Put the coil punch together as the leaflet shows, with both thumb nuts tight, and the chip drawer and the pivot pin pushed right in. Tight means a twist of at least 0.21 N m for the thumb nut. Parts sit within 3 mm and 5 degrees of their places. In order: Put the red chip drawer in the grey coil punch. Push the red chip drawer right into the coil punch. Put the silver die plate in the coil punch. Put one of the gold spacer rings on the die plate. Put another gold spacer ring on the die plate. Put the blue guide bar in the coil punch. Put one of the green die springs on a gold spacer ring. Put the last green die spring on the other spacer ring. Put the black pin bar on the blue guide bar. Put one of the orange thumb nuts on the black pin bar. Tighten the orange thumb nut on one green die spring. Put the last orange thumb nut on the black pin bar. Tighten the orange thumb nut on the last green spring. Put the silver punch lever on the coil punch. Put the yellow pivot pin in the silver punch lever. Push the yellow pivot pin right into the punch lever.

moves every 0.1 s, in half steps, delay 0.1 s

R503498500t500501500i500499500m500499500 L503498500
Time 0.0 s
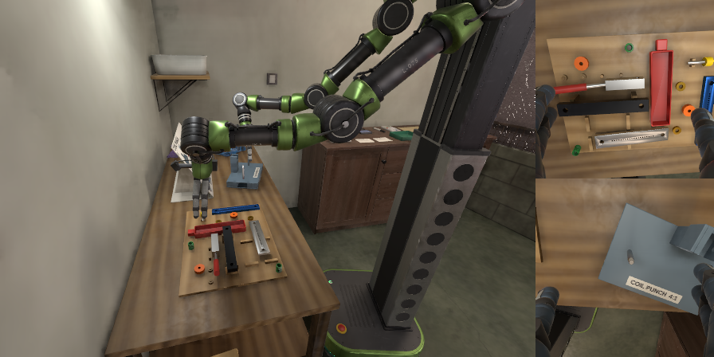C527 R475609528495600499463499593126t500425646i512574647m488574647e556541526 L452602409493600502492498600126t500575645i512426647m488426647e543535397

R501498501500506500500t500509500i500491500m500491500 L516486498500500506500
R499498507500514500500t500512500i500488500m500488500 L537466497500502511500
R496496513500526500500t500511500i500489500m500489500 L564442492499504521500
R495496517499536499500t500510499i500490499m500490499 L589420489499506527500
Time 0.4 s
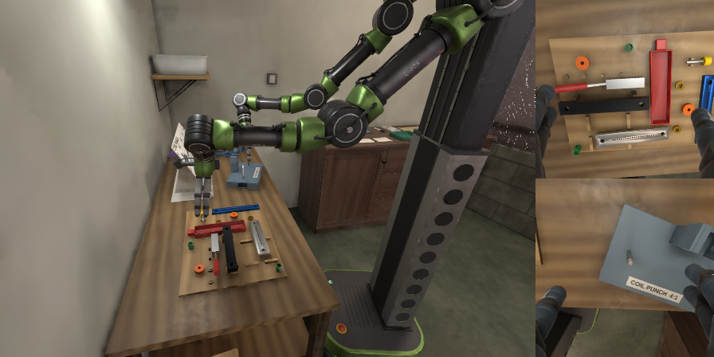C527 R475609529496600499468499595109t500436646i512562647m488562647e556541527 L455598408488599502493498600126t500575645i512426647m488426647e550542397

R495494520499544499500t500511500i500489500m500489500 L607406487499506533500
R493496521499548499500t500511500i500489500m500489500 L616398487499506535500
R490496524500550497500t500512500i500488500m500488500 L619396487498506537500
R488496524500552497500t500511500i500489500m500489500 L619396487498506537500
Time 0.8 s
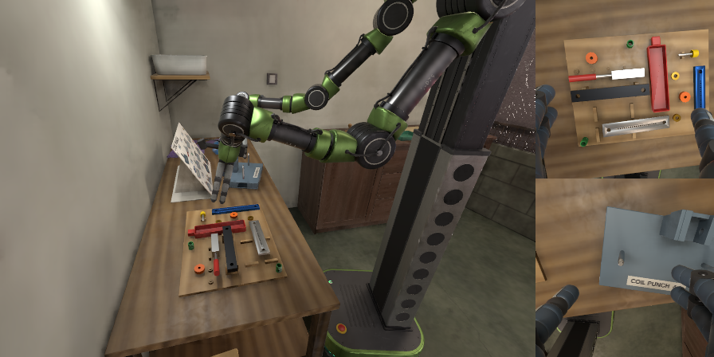C527 R473609532497600500492500600084t500449646i512550647m488550647e557542528 L471584406470595502496497600126t500575645i512426647m488426647e571555398

R488496524500552497500t500511500i500489500m500489500 L619396487498508537500
R489496523500550500500t500504500i500497500m500497500 L617396485498508537500
R489496523500550500500t500516498i500488499m500488499 L617396485498506537500
R489496523500550500500t500504500i500497500m500497500 L616396487498506537500
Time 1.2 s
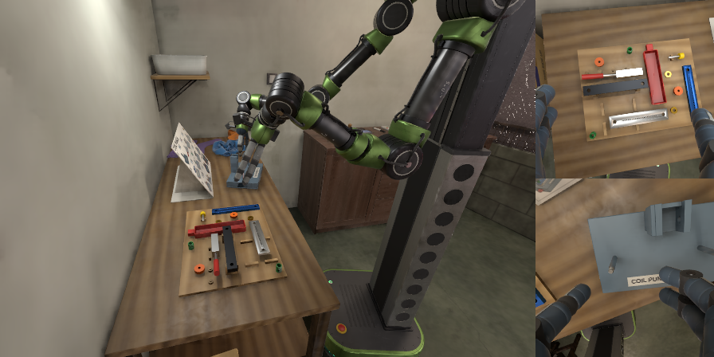C527 R471608536498600500520500598064t500460646i512540647m488540647e559543529 L488567404451587502501498600126t500575645i512426647m488426647e590561399

R490496524499552499500t500515497i500487498m500487498 L606404488498506534500
R490496524499552499500t500495500i500502500m500502500 L592418489498506528500
R489498523499550499500 L566440492497504520500
R489498523501548499500t500492501
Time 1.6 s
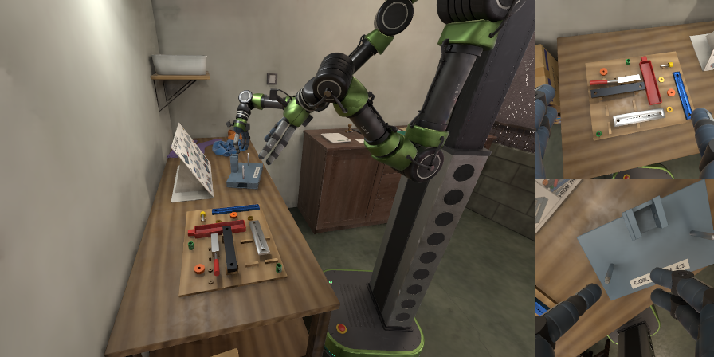C527 R469608540499600500546500589054t500464645i512535646m488535646e560544530 L503554403438578503504500600126t500575645i512426647m488426647e603563401

R489498520501544499500
R492496517500538500500 L507494498
R495496511500528500500
R499496507
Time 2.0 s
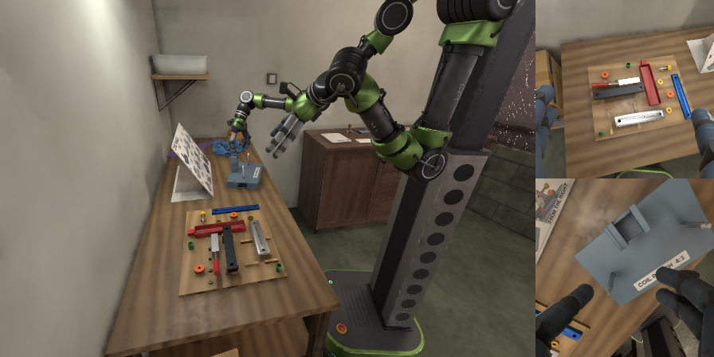C527 R468608543500600500564500577060t500461645i512538646m488538646e561545530 L505552402436577502504500600126t500575645i512426647m488426647e604563401

R501498504500508500500
hold
hold
R501498499
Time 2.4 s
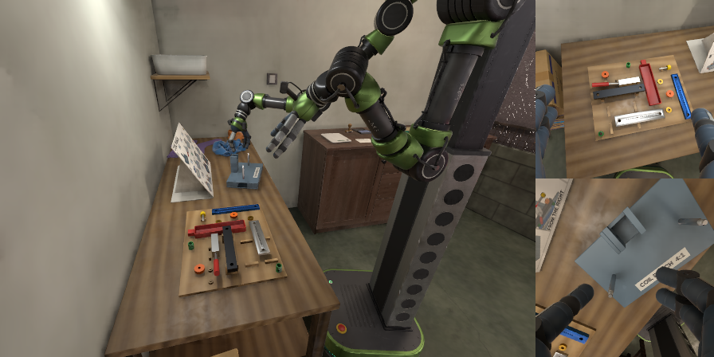C527 R467608543500600500567500575060t500461645i512538646m488538646e561545530 L505552402436577502504500600126t500575645i512426647m488426647e604563401

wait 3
R504496499 L504498499
hold
R504496499
hold
hold
B500500501
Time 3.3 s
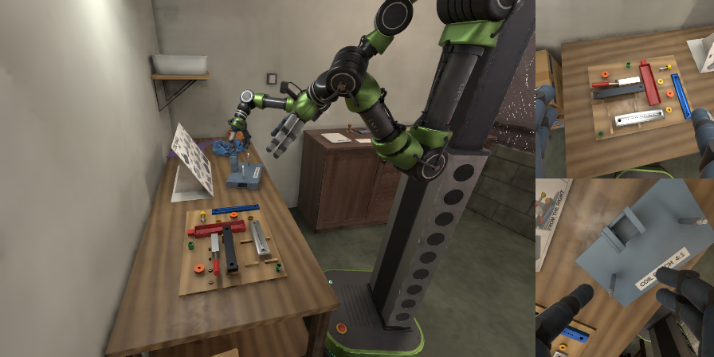C527 R468608543500600500567500575060t500461645i512538646m488538646e562545530 L505552402436577502504500600126t500575645i512426647m488426647e604563401

B500497506
B500493515
B500488525
B500483535
